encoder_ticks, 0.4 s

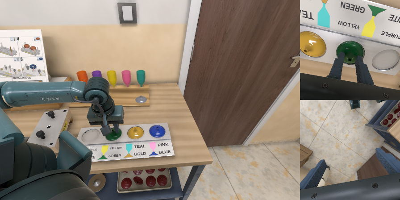R joints -23 134 51 102 -47 97 -137, 378 -247 333, 0 0 -100, 0 100 0, 110. L joints 116 96 -124 140 -107 86 -95, 291 360 42, 11 10 -99, -63 78 0, 26. Torso joints 360. Base. Head 35 38. Camera 100 49 451, 65 45 -61, 57 -82 0
1781,3577,2631,3206,1518,3154,493,110,3368,3135,634,3640,835,3025,965,26,360,0,0,2048,2441,2479

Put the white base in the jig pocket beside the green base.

1781,3577,2631,3206,1518,3154,493,110,3401,3149,700,3599,904,3085,897,26,360,0,0,2048,2440,2479
